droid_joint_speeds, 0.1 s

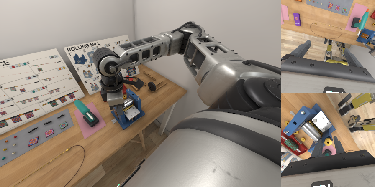R joints 94 44 -94 127 -89 87 -162, 336 -133 134, 1 0 -100, -90 43 0, 36. L joints 137 51 -102 111 -54 102 -119, 342 207 351, 0 0 -100, 0 -100 0, 110. Torso joints 389. Base. Head -40 46. Camera 102 -52 463, 53 -45 -72, -64 -77 0

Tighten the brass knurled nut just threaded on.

[0.00, -0.03, 0.00, -0.06, 0.05, 0.02, -0.05, 0.67, -0.01, 0.00, 0.00, -0.01, -0.01, 0.00, -0.01, 0.00, 0.000, 0.000, 0.000, 0.00, 0.00, 0.00]
